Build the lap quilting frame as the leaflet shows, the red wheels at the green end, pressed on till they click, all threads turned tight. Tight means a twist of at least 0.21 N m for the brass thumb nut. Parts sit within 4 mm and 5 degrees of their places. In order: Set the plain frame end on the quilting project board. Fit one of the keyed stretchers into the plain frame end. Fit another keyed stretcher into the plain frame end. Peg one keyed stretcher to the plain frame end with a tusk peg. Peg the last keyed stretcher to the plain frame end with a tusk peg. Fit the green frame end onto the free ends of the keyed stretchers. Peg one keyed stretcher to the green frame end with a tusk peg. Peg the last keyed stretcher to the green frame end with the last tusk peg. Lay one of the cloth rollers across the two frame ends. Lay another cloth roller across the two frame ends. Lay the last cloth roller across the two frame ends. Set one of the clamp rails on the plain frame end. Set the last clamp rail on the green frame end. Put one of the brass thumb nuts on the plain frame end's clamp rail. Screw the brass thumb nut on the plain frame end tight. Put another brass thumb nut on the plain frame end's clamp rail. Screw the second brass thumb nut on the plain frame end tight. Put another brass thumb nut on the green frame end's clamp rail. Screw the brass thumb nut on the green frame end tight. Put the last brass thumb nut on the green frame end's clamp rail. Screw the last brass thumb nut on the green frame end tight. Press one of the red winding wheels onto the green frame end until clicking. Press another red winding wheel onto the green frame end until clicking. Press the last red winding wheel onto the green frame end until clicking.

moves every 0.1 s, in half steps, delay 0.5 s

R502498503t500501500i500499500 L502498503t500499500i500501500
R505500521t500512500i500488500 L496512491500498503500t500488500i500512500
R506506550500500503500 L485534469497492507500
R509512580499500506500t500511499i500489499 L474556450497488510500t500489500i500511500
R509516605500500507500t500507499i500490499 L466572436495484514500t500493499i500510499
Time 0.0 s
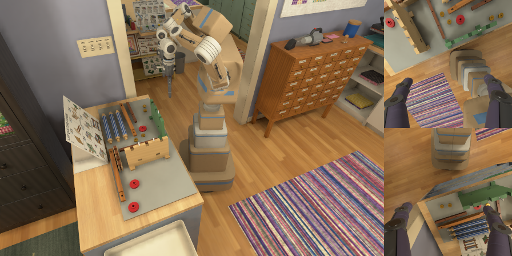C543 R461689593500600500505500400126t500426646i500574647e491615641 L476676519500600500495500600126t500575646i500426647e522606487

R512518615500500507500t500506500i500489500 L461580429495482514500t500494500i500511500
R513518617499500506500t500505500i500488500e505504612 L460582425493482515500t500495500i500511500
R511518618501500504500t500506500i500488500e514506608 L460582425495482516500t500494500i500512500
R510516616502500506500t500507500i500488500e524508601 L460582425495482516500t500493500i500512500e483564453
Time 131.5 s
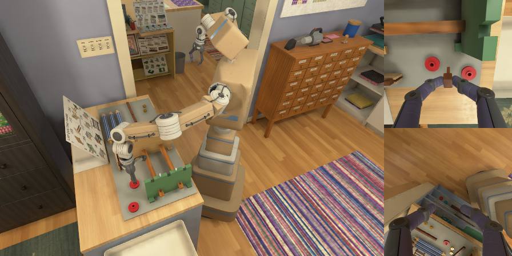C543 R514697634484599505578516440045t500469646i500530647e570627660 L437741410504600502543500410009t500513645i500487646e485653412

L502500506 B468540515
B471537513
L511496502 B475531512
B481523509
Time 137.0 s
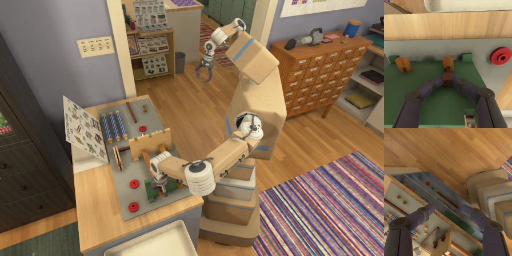C543 R525697579484599504584516449045t500469646i500530647e580627611 L469750407491596527409503458009t500513646i500488646e517657357

L504510499
L504510499
L504510499
L504510499
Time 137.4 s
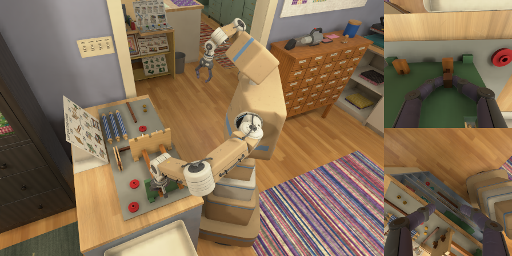C543 R525697579484599504584516449045t500469646i500530647e580627611 L469753407491596527409503459009t500513646i500488646e516657358

L504510499
L504510499
L504510499
L504510499
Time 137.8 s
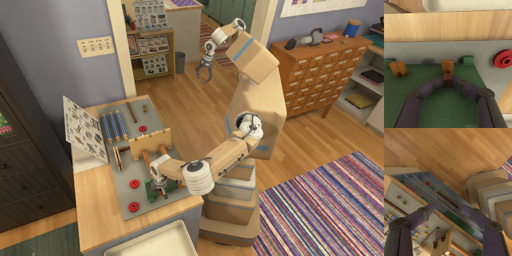C543 R525697579484599504584516449045t500469646i500530647e580627611 L468755407491596527409503458009t500513646i500488646e515658359

L504508499
L504504499
hold
hold
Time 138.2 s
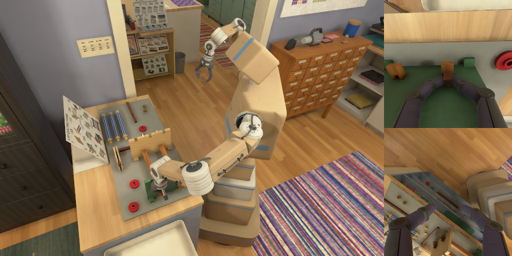C543 R525697579484599504584516449045t500469646i500530647e580627611 L468757407491596527409503458009t500513646i500488646e515659359

Rt500504500i500495500 Lt500484493i500526486
Lt500498499i500503499
Rt500504500 Lt500502500i500498500
Rt500505499i500492498 Lt500504500i500496500
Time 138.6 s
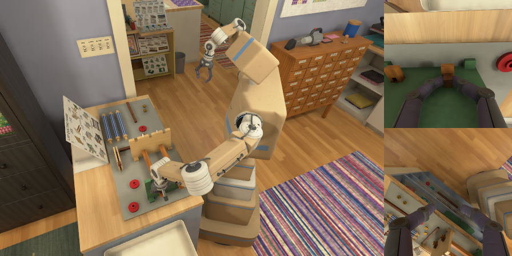C543 R525697579484599504584516449045t500469646i500530647e580627611 L469759407491596527409503458009t500513646i500488646e515660359

Rt500501500i500499500 L504502499t500509500i500491500
Lt500512500i500488500
Lt500508500i500491500
Li500496500
hold
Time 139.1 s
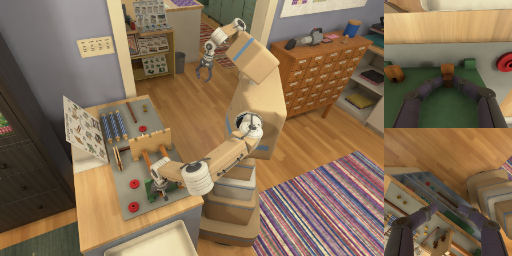C543 R525697579484599504584516449036t500473646i500526647e580627611 L469759407491596527409503458014t500515646i500485647e515660359

hold
R501508509498502501500 L505490496
R497524530497508502500e492514506 L507468490
R490538554492514503500e501530514 L511446487
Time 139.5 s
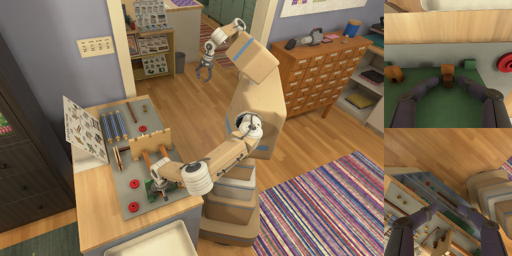C543 R525697579484599504584516449034t500474646i500524646e580627611 L469759407491596527409503458035t500526646i500475647e515660359

R483546579488520504500e505546521 L517432485497500500500
R482548592488522504500e502550520 L524422492493500500500
R484546593489524505500e498540514 L536408501490498503500
R486538579491520504500 L545396504487498502500
R490526561494516505500 L551392505487498502500
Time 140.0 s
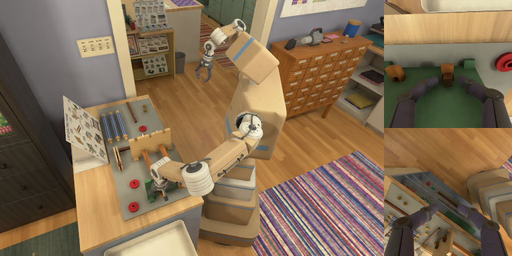C543 R524699581483599503583516447034t500474646i500525647e581629612 L469756406491596527409503458035t500526646i500475647e516658358

R495516538497510502500 L549394506485498503500
L549394506484498502500e491432529
R504500502501502502500 L548398505486498501500e499412536
L548400505487498502500e508404541
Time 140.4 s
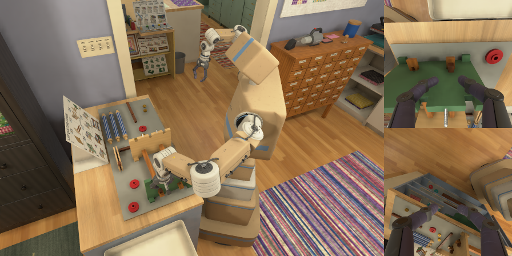C543 R519710601481598496573511432034t500474646i500525647e587642618 L474737405488597522409499458035t500526646i500475647e523649353

L542414504488498501500e505422538
L532436504490498500500e496444535
L522460504494498499500
L513482501
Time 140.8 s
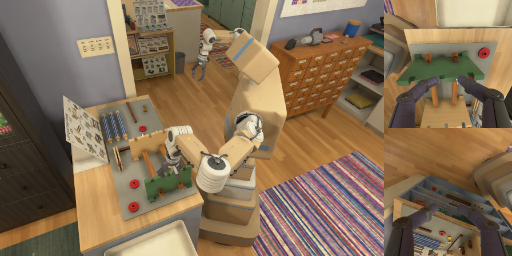C543 R517713608479598494569510428034t500474646i500525647e588644619 L483715406485598512410491457035t500526646i500475647e527637354

L507494500
hold
hold
B500500501
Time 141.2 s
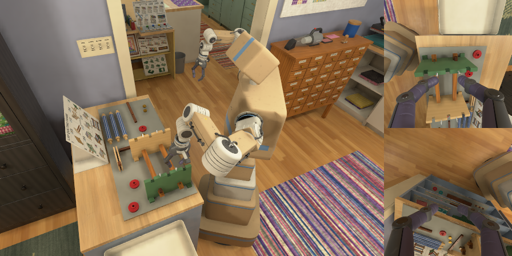C543 R517713608479598495568511428034t500474646i500525647e588644619 L489700407483598504411486456035t500526646i500475647e531627356

B500499506
B500497513
B499495521
L506500501 B499494528
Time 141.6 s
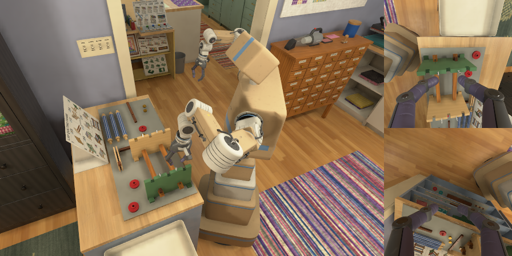C543 R517713608479598495568511428034t500474646i500525647e588644619 L490698407483599503411486456035t500526646i500475647e531625357

B499492535
B499491541
B499489548
B499488554
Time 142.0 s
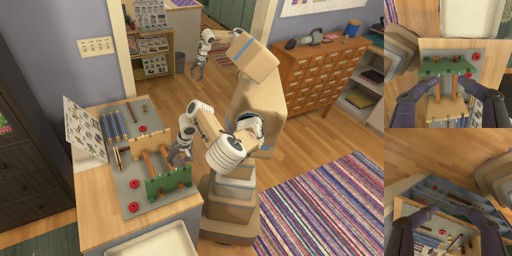C543 R513713606479598494571511430034t500474646i500525647e583644620 L493698404483599503413486453035t500526646i500475647e536625356

B499486559
B499485566
B499484570
B499484574
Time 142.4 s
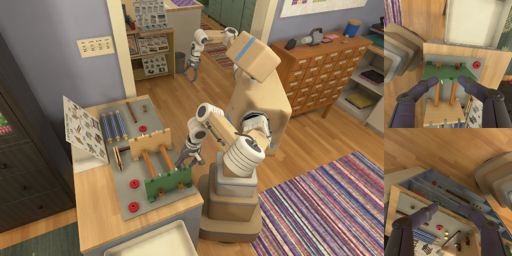C543 R499713600480598491578511439034t500474646i500525647e567644622 L504698398483599501419486443035t500526646i500475647e552625355

B499483579
B499482581
B499481583
B499480585
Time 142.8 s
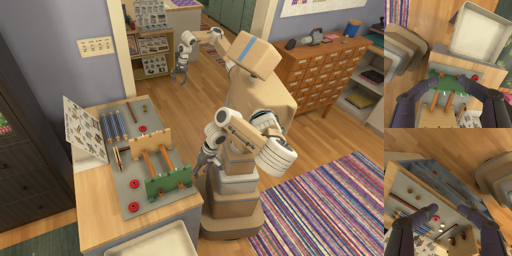C543 R479713588482598488588511455034t500474646i500525647e542644622 L521698390483599497431486429035t500526646i500475647e576625357

B499481585
B498481586
B499481587
R493502493 B499480588
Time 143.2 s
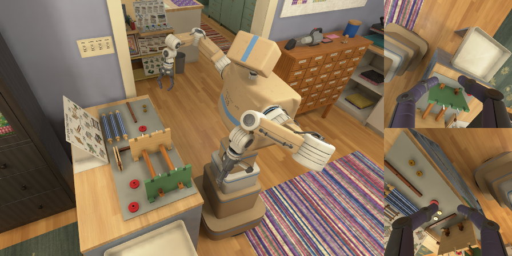C543 R458713567485598484597511477034t500474646i500525647e511644615 L545698384484599494450486415035t500526646i500475647e607625365

B499480585
B499481581
B499482579
B499483576
